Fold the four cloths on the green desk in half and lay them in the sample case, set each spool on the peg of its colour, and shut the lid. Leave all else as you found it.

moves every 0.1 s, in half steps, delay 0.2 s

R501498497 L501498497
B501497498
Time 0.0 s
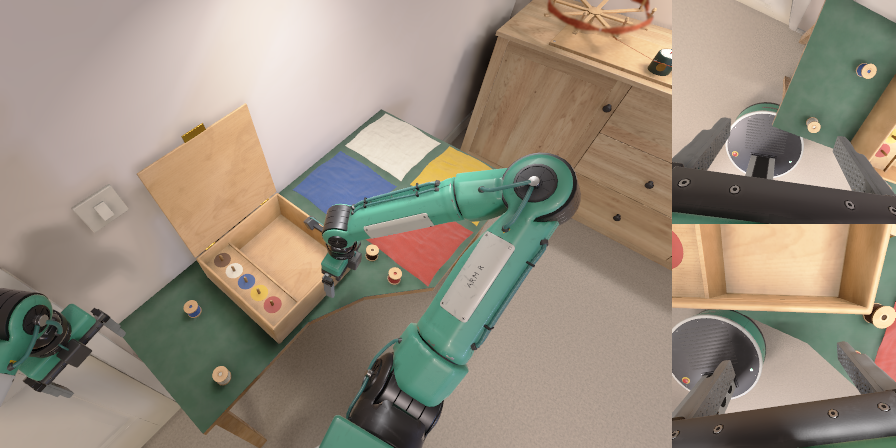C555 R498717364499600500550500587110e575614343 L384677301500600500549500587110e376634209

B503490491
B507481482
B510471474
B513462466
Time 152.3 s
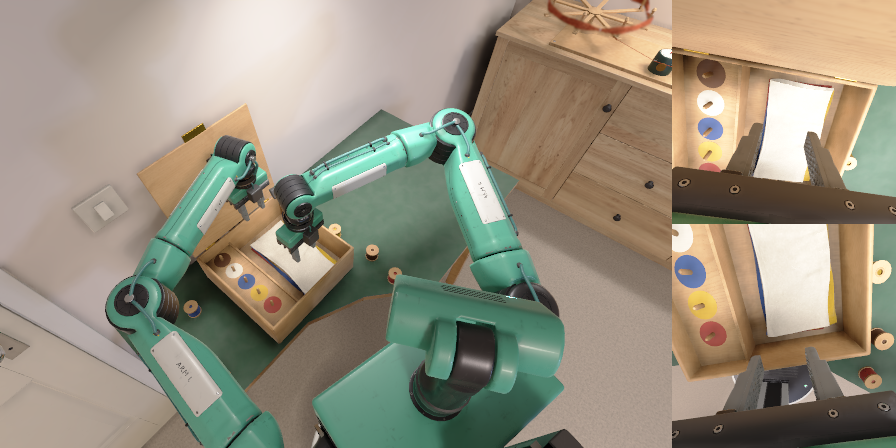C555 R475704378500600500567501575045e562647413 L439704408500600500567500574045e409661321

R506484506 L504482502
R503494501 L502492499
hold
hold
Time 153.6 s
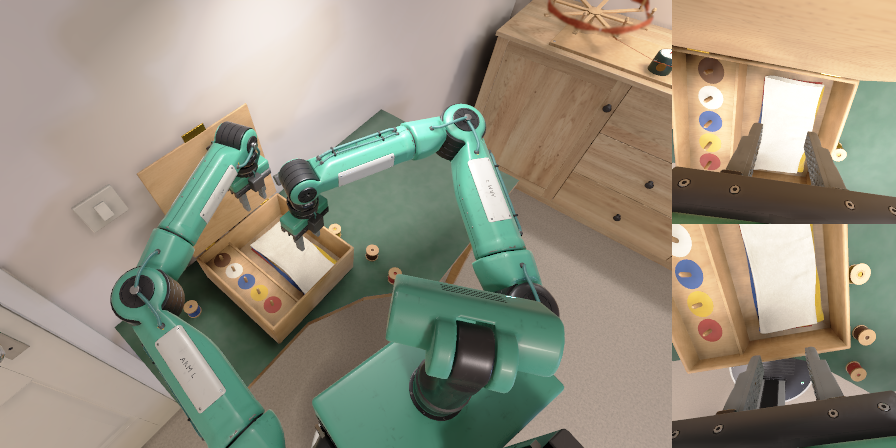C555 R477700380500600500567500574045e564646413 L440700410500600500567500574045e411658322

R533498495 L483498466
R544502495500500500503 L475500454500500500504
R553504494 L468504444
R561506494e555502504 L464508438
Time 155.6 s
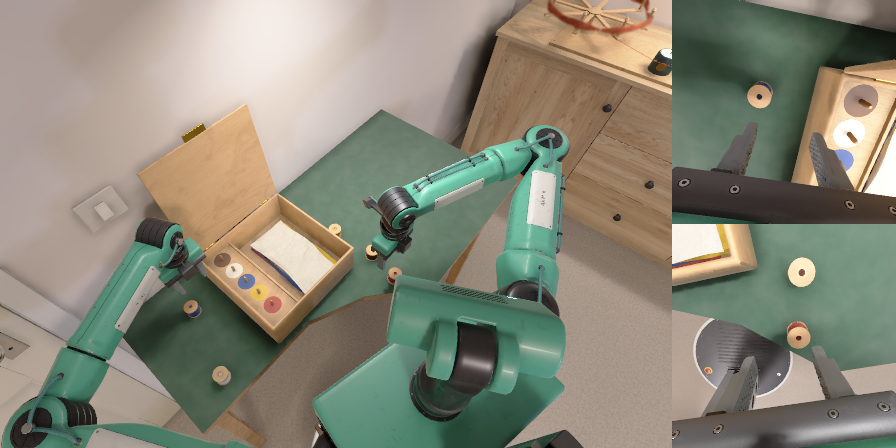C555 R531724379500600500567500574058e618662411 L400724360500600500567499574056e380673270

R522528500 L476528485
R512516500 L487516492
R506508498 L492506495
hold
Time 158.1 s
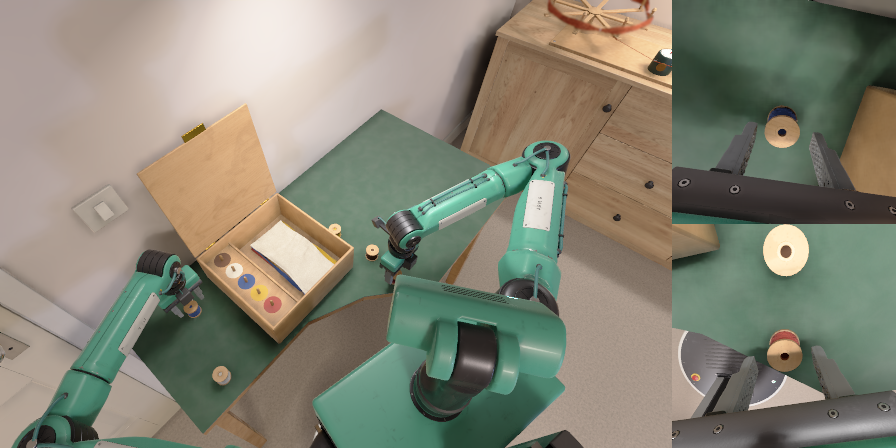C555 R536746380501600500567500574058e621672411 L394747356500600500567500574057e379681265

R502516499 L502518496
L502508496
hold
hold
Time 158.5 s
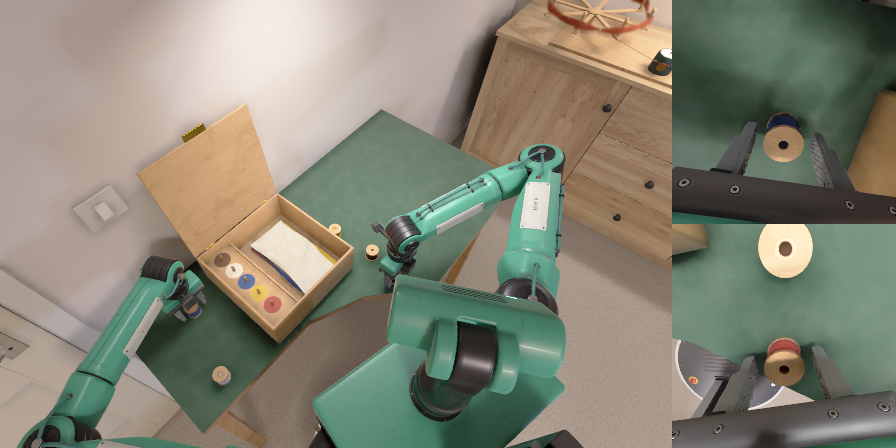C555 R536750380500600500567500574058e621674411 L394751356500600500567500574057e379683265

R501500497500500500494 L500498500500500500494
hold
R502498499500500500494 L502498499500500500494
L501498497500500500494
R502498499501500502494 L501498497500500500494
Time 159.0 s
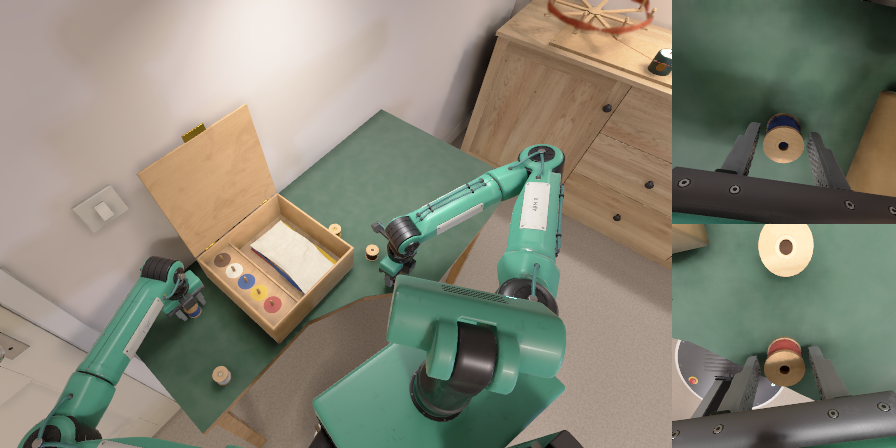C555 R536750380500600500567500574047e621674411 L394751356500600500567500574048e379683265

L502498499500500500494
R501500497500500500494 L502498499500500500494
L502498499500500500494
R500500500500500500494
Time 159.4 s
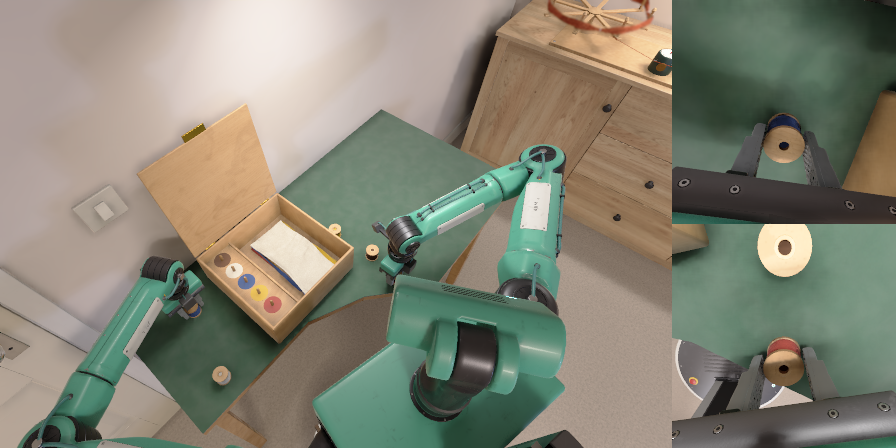C555 R536750380500600500567500574038e621674411 L394751356500600500567500574037e379683265

L501498497500500500494
hold
hold
hold
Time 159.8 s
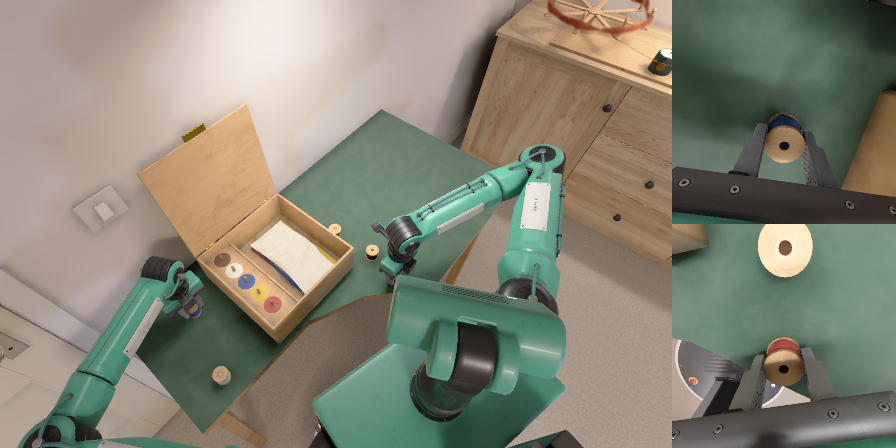C555 R536750380500600500567500574037e621674411 L394751355500600500567500574036e379683265

R501492497
R499482498
R497466499
R494452499e498472501
R491442497 Le501498504
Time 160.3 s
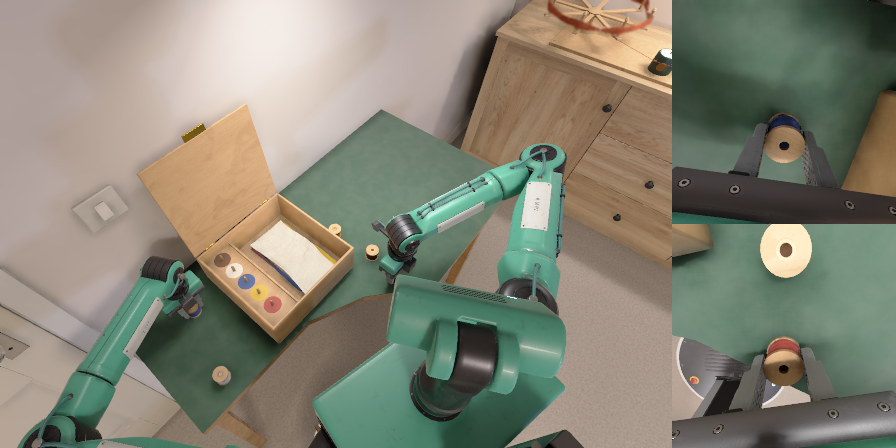C555 R535746380500600500567500574037e621673411 L394751356500600500567500574036e379683265

R483438497
R478442495
R471450493
R459454489
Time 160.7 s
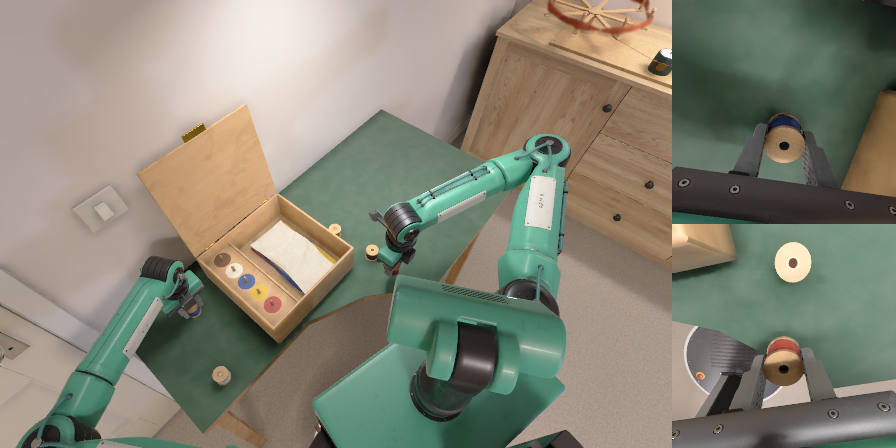C555 R532733379500600500567500574037e618665412 L394751355500600500567500574036e379682265

R447458485
R435462481
R427466476
R422470472
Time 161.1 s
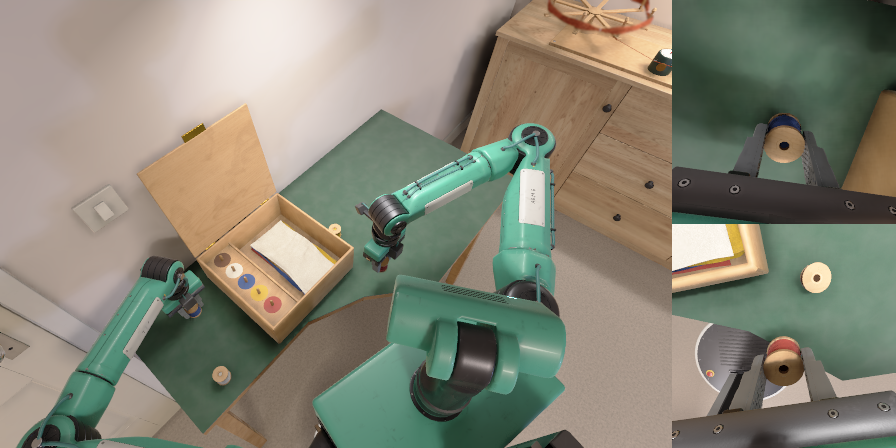C555 R518723375500600500567500574037e604660415 L394751356500600500567500574036e379682265

R422476472e402478507 L502498499
R423484474e408480502
R427490476
R430494477
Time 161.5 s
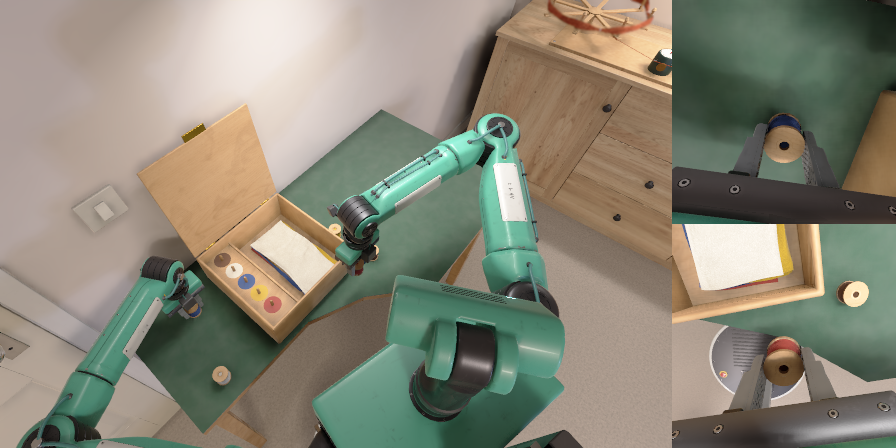C555 R503718370500600500567500574037e583655417 L394751356500600500567500574036e379683265

R431498478
R431500478
R431500478
R431500476e424498483
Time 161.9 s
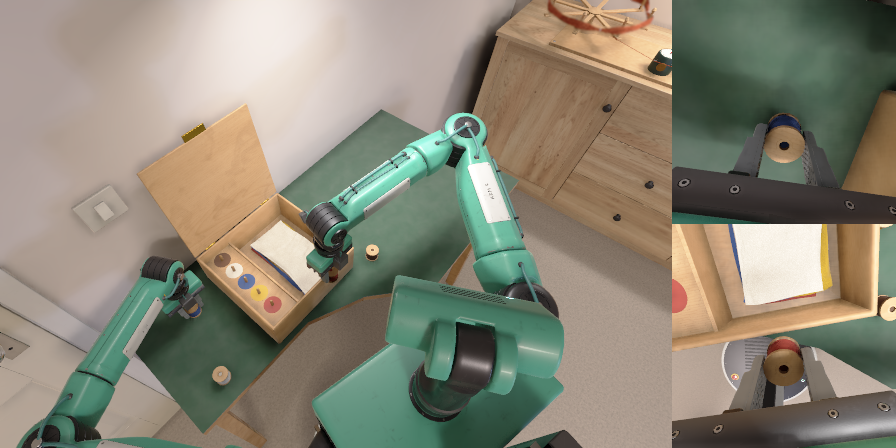C555 R487718365500600500567500574037e564654415 L394751356500600500567500574036e379683265

R430500477e424496478
R430500477
R431502478
R434502479
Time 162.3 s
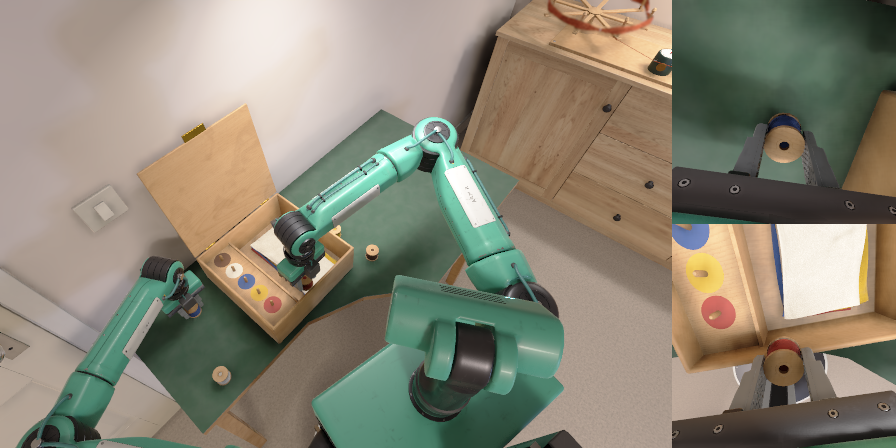C555 R471718360500600500567500574037e548654411 L394751355500600500567500574036e379682265

R439502480
R447502482
R457502485
R470500491
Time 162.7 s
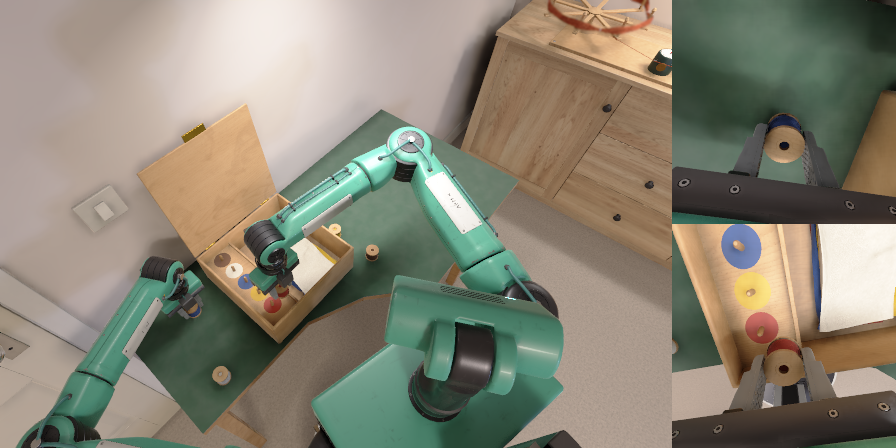C555 R456719355500600500567500574037e535655405 L394751355500600500567500574036e379682265

R484500494
R493500497
hold
hold
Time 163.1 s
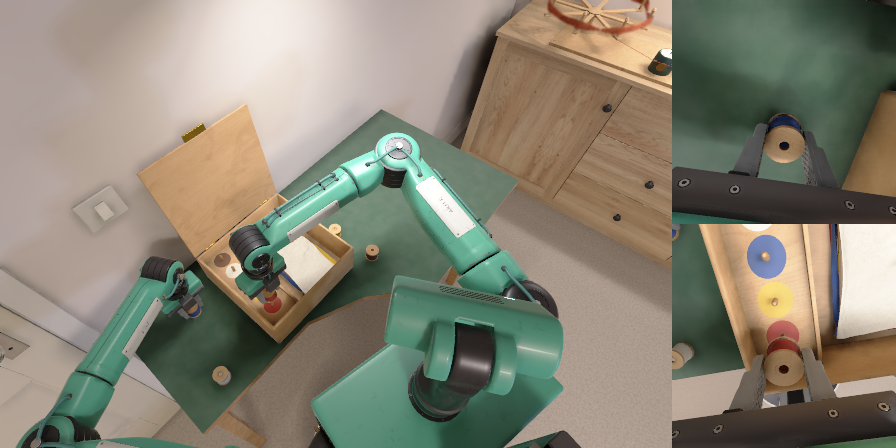C555 R451720354500600500567500574037e530656403 L394751355500600500567500574036e379682265

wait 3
R504498499
hold
R504498499
hold
hold
R502500499
R502504499e499496498
R503510498e496502498
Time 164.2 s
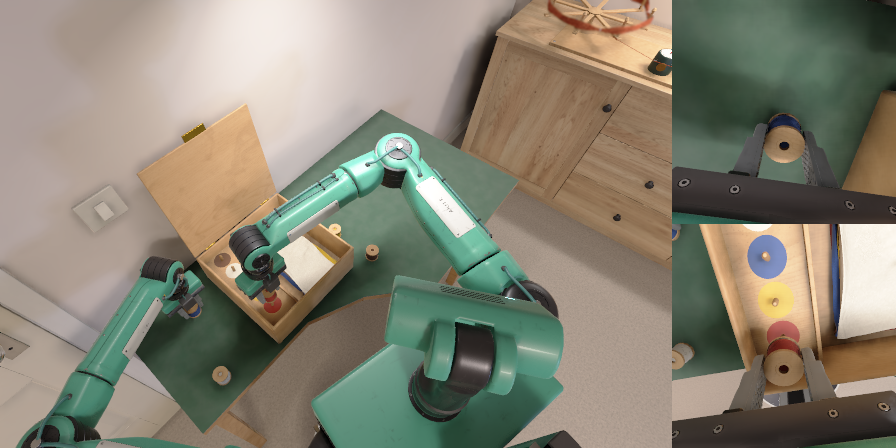C555 R452720354500600500567500574037e530656403 L394751355500600500567500574036e379682265

R503512498
R503512498
R502512499
R502512499
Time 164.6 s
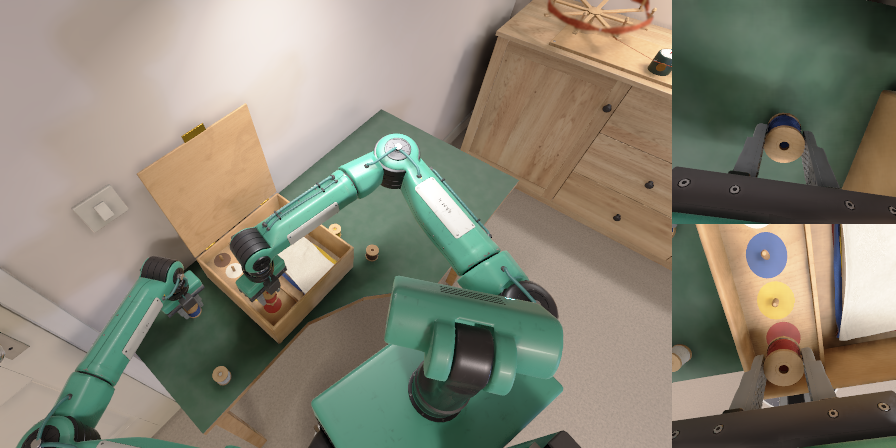C555 R452723353500600500567500574037e530657403 L394751355500600500567500574036e379683265

R502510499
R504510499
R504510499
R503510501
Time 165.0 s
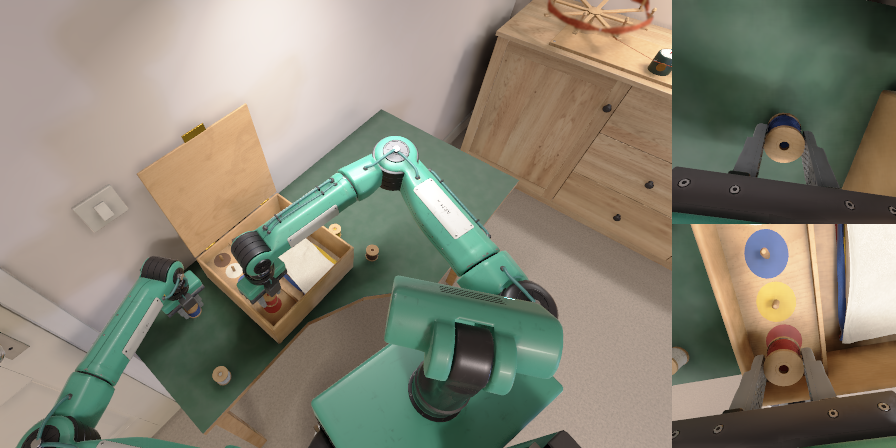C555 R452726353500600500567500574037e530659403 L394751355500600500567500574036e379683265

R502510499
R502506499
R502502499
R503500501
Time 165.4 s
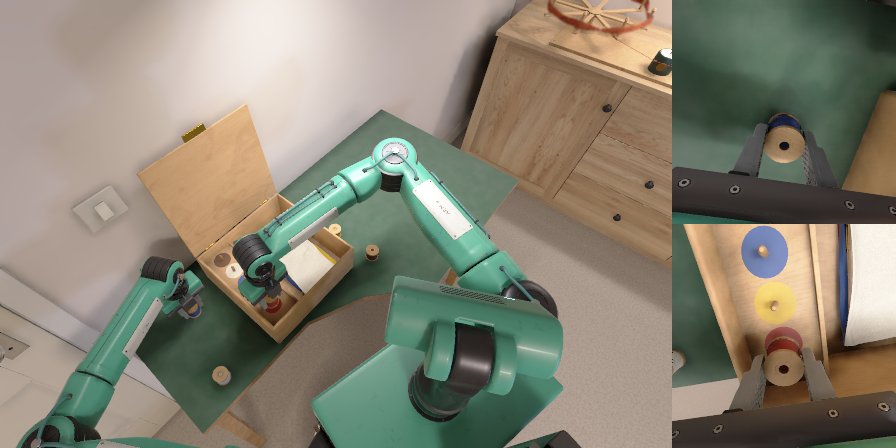C555 R452728353500600500567500574037e530660403 L394751355500600500567500574036e379683265

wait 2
R503498498
hold
R502502499
R502506499
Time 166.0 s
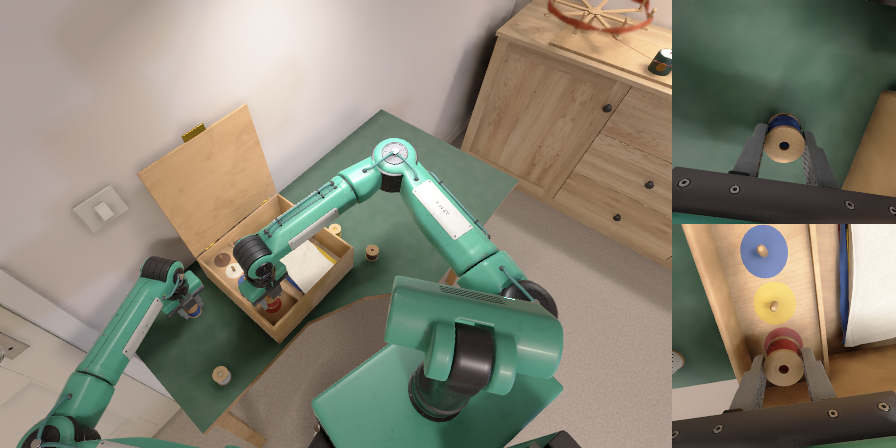C555 R452728353500600500567500574037e530660403 L394751355500600500567500574036e379683265

R502510499
R503512501
R503512501
R504510499
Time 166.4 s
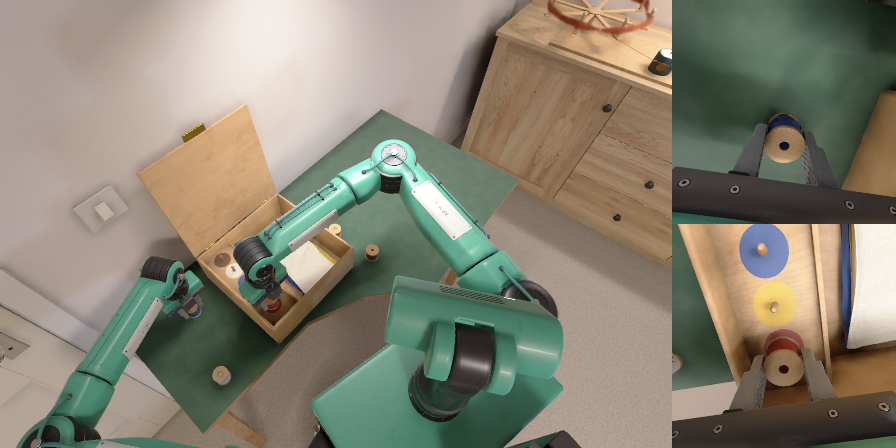C555 R452731353500600500567500574037e529662403 L394751355500600500567500574036e379683265

R503510498
R502508499
hold
hold
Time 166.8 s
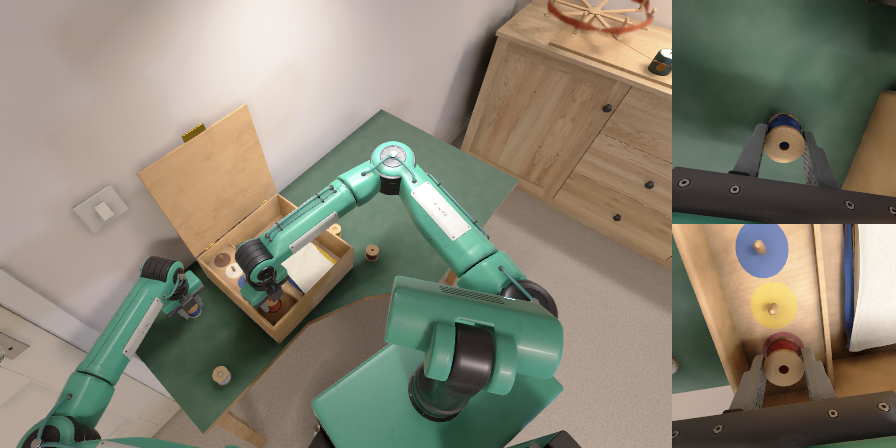C555 R452732353500600500567500574037e529663403 L394751355500600500567500574036e379683265

R502504499500500500510
R502502499
hold
R503496501
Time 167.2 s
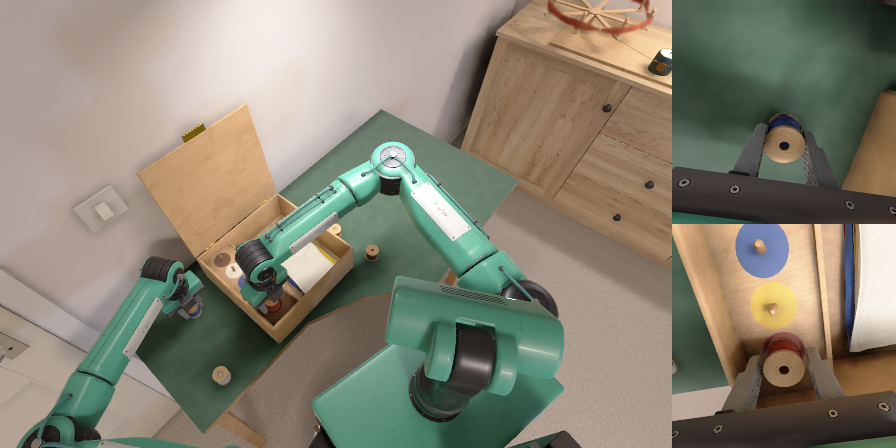C555 R452733353500600500567500574047e529663403 L394751355501600500567500574036e379683265

hold
R504494499
R504488499
R502480499
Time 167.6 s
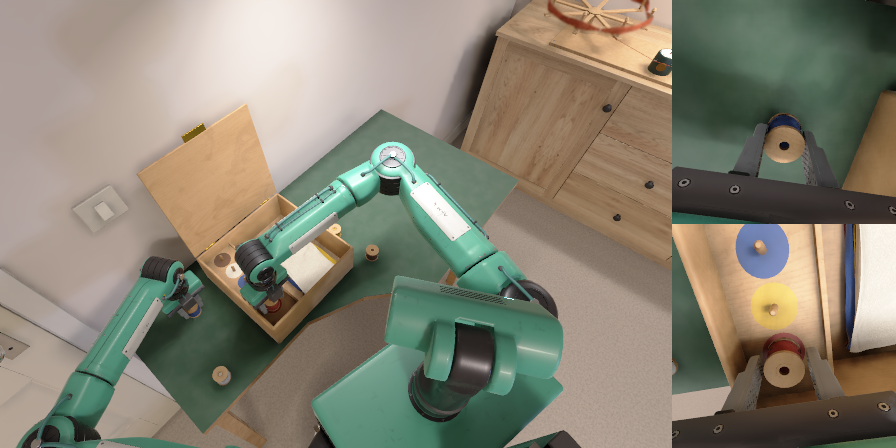C555 R452732353500600500567500574047e529663403 L394751355500600500567500574036e379683265

R502468499e501480497
R503458501500498500500
R505462504500496500500
R511470510500494500503
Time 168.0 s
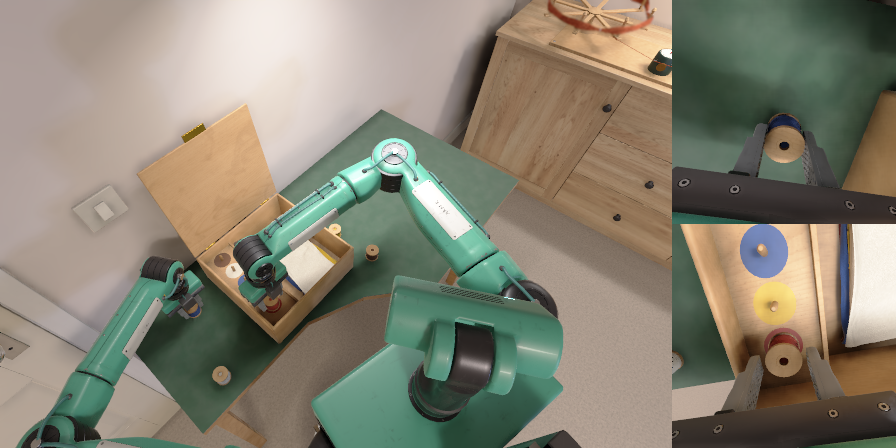C555 R452725354500600500567500575047e530659403 L394751355500600500567500574036e379683265

R518460520500488500500
R524450530500482500500
R529462536498478501500 L503492501
R531480540499474503500 L503486501
